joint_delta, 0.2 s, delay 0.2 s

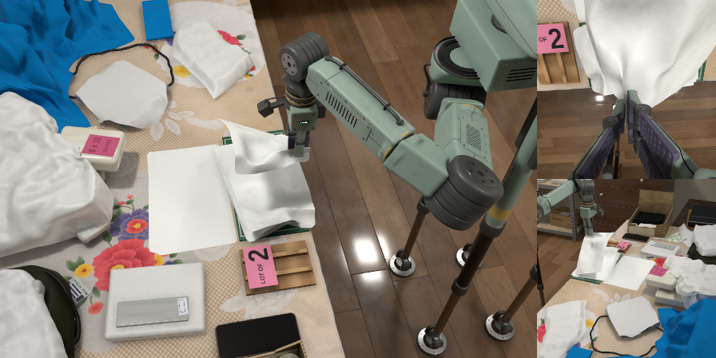R joints -73 103 66 127 -116 -100 124, 566 34 167, 0 -1 -100, -5 -100 1, 2. Torso joints 570. Camera 754 828 1053, -10 -63 -77, -99 16 0

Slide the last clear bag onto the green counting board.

R422440616544619556572499
